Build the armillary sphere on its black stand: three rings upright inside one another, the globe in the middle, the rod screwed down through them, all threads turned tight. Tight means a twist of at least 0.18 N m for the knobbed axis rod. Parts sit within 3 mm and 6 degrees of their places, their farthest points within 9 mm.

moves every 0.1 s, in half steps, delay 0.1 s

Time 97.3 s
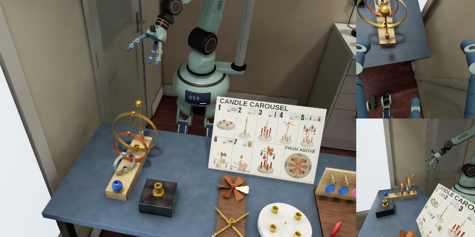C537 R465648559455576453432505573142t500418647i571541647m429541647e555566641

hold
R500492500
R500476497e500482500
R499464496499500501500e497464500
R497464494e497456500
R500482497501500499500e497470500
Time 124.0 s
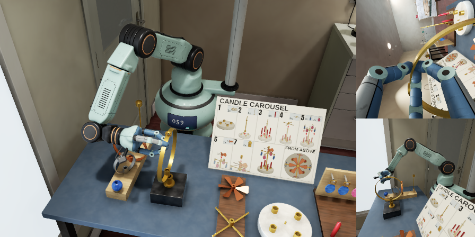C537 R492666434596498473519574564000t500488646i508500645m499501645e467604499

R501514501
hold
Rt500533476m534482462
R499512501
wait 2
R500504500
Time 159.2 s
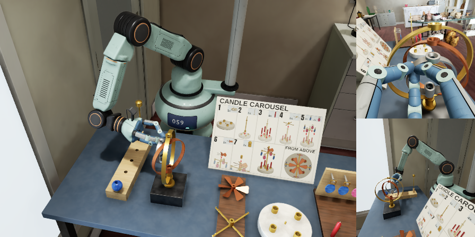C537 R488678455592510463464556425000t500489644i503503645m495500647e461596509

R513498490
R516498488
R520500486
R519500488
R516498488
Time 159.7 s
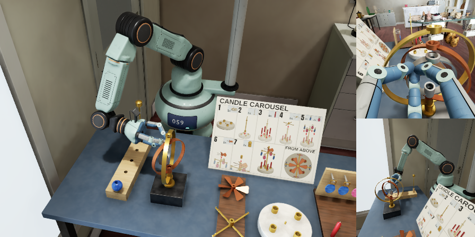C537 R492678452593510463464556425000t500489644i503503645m495500647e464596507

R509498492
R504500496
hold
hold
hold
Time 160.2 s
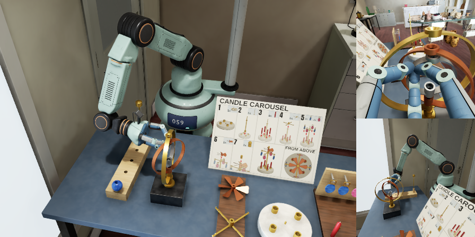C537 R494678451592510463464556425000t500489644i503503645m495500647e465596506

R501500501
R503502500
R501504499
R500506500
R500510500
R500512500
R500510500
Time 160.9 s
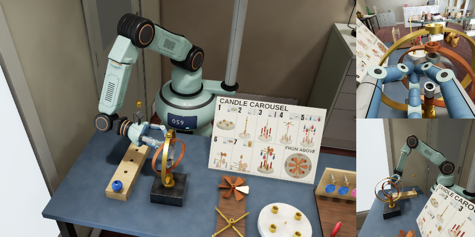C537 R494680451592510463464556425000t500489644i503503645m495500647e465597506

R500506500
hold
hold
Rt500522486i471483473m533483471
Rt500508496i489493493m513493492
Rt500499500i501500500m499500500
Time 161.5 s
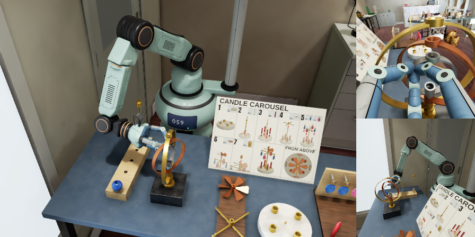C537 R494681451592510463464555425000t500489645i503503646m495501647e464598505

Rt500497500i503501500m498501500
Rt500496499i504502499m496502499
Rt500486500i514507500m486509499
Rt500483501i514507500m487509499
Rt500491502i515507501m490508500
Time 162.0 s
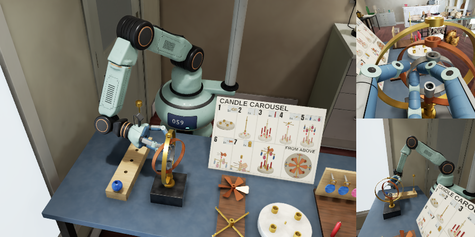C537 R494681451592510463464555425023t500475645i513509646m484507647e464598505

Rt500501501i512504501
Rt500506500
Rt500504500
Ri499499500m500501500
R500502500i496499500
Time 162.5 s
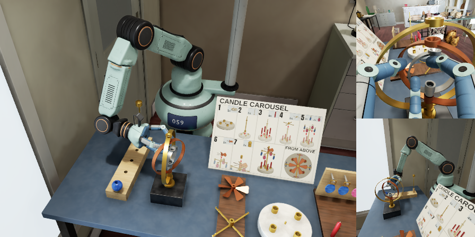C537 R494681451592510463464555425034t500476646i524513647m480511647e464598505

hold
R499504501
R499506501
R499508501
R501508501
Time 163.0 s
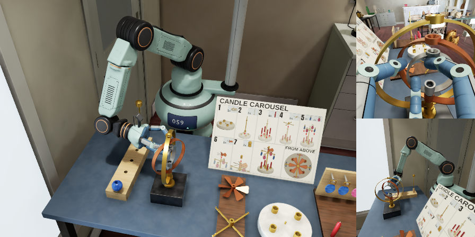C537 R494683451592510463464555425031t500476646i520512647m480512647e464599505

R501508501
R500508500
hold
R497502500500494500500
R497500500501488501500
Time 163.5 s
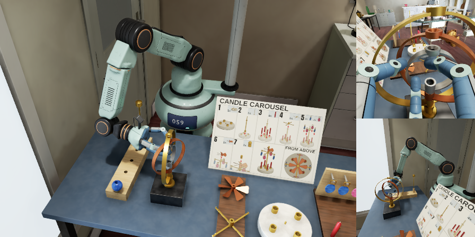C537 R494684451593510464465555425031t500476646i520512647m480512647e463600504

R494500497501482501500
R493500496500478500500
R493500496500478500500
R494500497500480500500
R497500500500486500500
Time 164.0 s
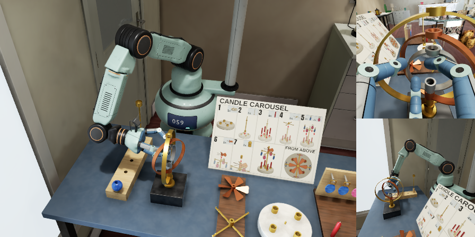C537 R492684451598511483480556419031t500476646i520512647m480512647e463605501

hold
R500500500
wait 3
R497500500
R493502501
R487502501
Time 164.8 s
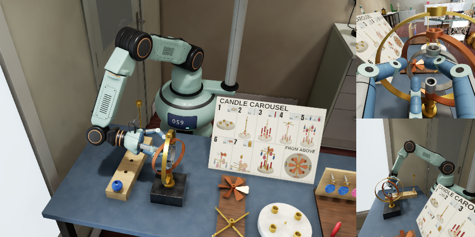C537 R492684451598511485482556419031t500476646i520512647m480512647e462606500

R477500502
R469498505500502500500
R459500506503504500500
R452502505507506502500
R448508503513512502500
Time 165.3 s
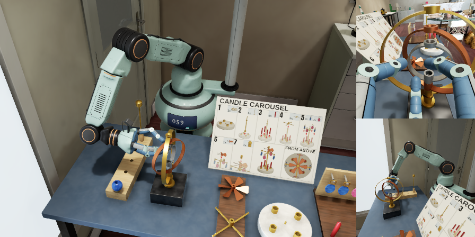C537 R484684452598511483480557420031t500476646i520512647m480512647e458608503

R449514499516518502500
R453520498520522503500
R459522495524526502500t500494500i505503500m494503500
R463524496524528499500t500493500i506503500m493504500
R466526496523528498500i506503500m494503500
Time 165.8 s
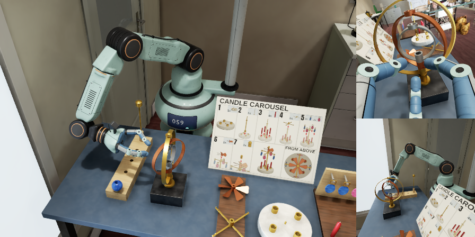C537 R471689451593517467465569437036t500474646i522513647m478513647e452609507

R468526498524528496500
R467524501523528495500
R467524501523530492500
R467524504521528491500
R467524504520528489500
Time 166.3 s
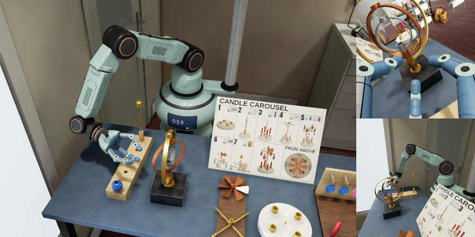C537 R463695450584521450457581461046t500469646i527516647m473515647e449609511

R469524505519528488500
R467524506520530486500
R467524506519528485500
R467524506517528483500
R469524508516528482500
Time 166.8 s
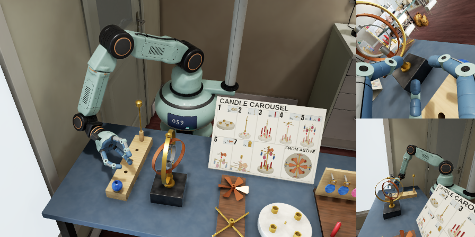C537 R452703451570522432462592491046t500469646i527516647m473515647e443612516

R464526509515528481500
R464526506513526479500
R466528502512524478500
R469528496510522479500
R476526492509518483500
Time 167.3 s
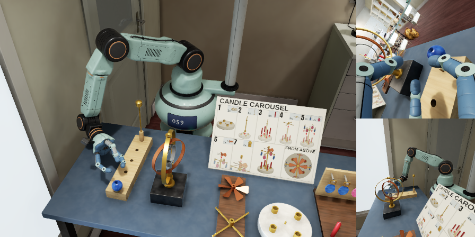C537 R444709452557520420479597509046t500469646i527516647m473515647e439616518

R483522491505514487500
R492514491503508492500
R497508494502504496500
hold
R501502499
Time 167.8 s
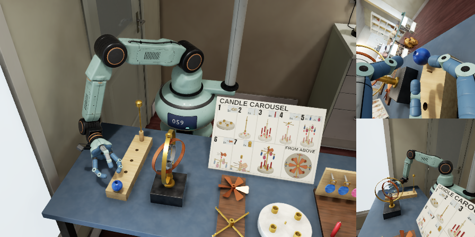C537 R440714450550518415491598516046t500469646i527516647m473515647e437621518

hold
hold
R502500496
R504502490
R510508482503500500500
R515512472
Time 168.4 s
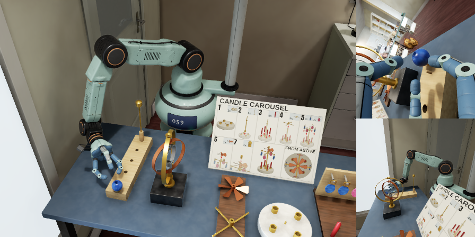C537 R440714449550518415491598516046t500469646i527516647m473515647e438622517

R515512469
R515512469503500500500
R513510473
R513508479
R510508482
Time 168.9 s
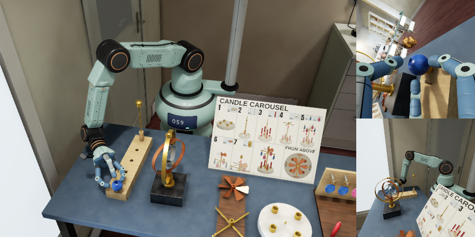C537 R444718441550520416491598518046t500469646i527516647m473515647e441624511

R509508483
R506506489
R503502494
R501500499
hold
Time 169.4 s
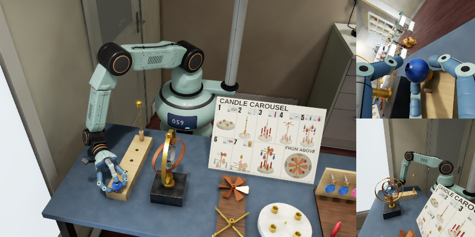C537 R446719438550520416491598518046t500469646i527516647m473515647e442625509

R500500500t500505500i495497500m505497500
hold
hold
Rt500505500i500500499m500500499
Ri500500499
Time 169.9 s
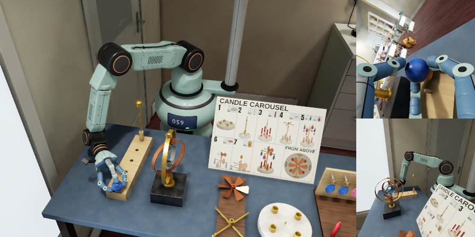C537 R446719438550520416491598518038t500475646i525514647m475514647e442625509

Rt500504500m500500499
Rt500505500
hold
Rt500507497i490495496m510495496
Rt500513493i480489491m520489491
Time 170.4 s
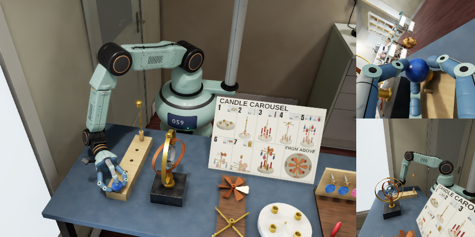C537 R446719438550520416491598518034t500481646i524514646m476514646e442625509

Rt500518489i472484484m527485485
R500496500t500517491i474485486m526486486
R500488500t500515492
R500478500i474486486
R500470500
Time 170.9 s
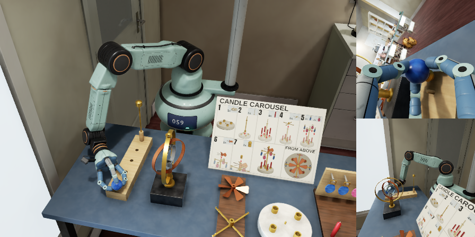C537 R446717438550520416491598518030t500483644i523513645m477513646e443623509

R500474500m526487486
R501484501
R500492500
hold
hold
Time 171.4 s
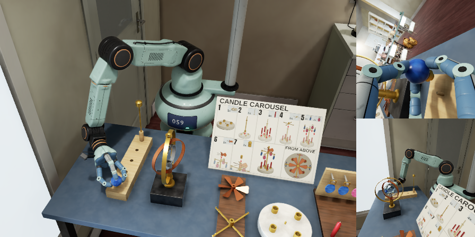C537 R446713438550520416491598518030t500483644i523513645m477513646e444620510

hold
R501496501
R504490502497498500500t500514493i474487486m527488486
R511480503497494500500
R518470505496488498500
R528458509494480497500
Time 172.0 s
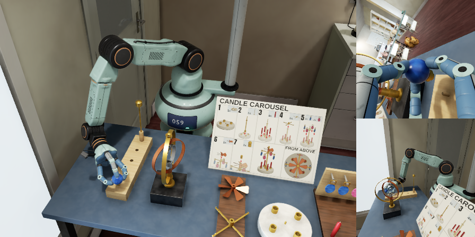C537 R449709439554518418491598516030t500484644i523513645m477513646e445617510

R538454514493474498500
R545452518493470498500
R550454521493468496500
R552458522493466493500
R552460525493466493500i473488485
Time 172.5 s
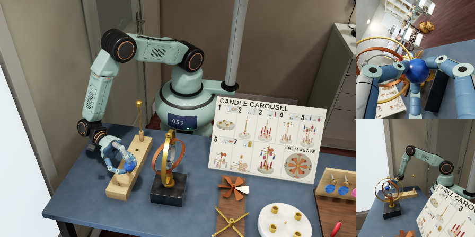C537 R461696444575511434491599507030t500484644i523513645m477513646e448612510

R552462525493468490500
R552466522490470487500
R555470517490474484500m528489485
R555476508492480486500
R552484500495486489500
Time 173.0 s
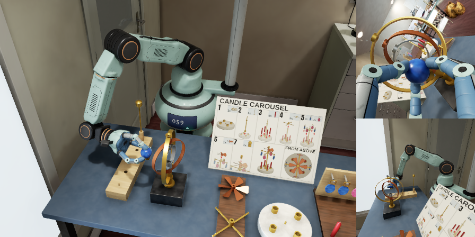C537 R476687450589498454502600498030t500484644i522513645m477513645e452611506

R548490493495492491500
R540494490497496494500
R527498491t500513494
R516500493
R507500496
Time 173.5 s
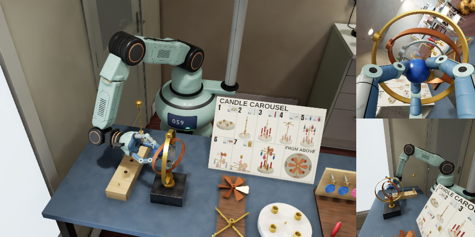C537 R485685448591493458506600496030t500484644i522513645m477513645e456611502

hold
hold
R500500500
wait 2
R503500500
R504500499
R509500495
R513500493500498497500
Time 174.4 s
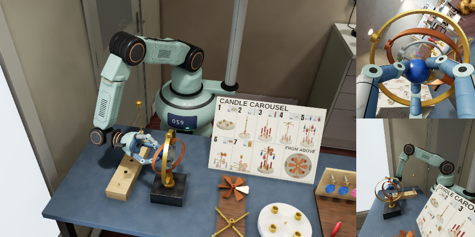C537 R486685447590493458506600496030t500484644i522513645m477513645e457611501

R519498493t500512494i472488485m528489485
R520500492502500496500
R519500491
R517500492500500497500
R511498495
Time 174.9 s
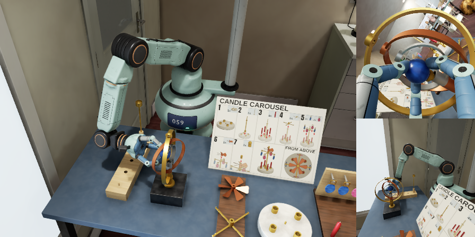C537 R491685445591491459509600497030t500484644i522513645m477513645e459612499

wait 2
R500500500
hold
Rt501511495i472489485m529489484
hold
R500498500503498500500
R500500500
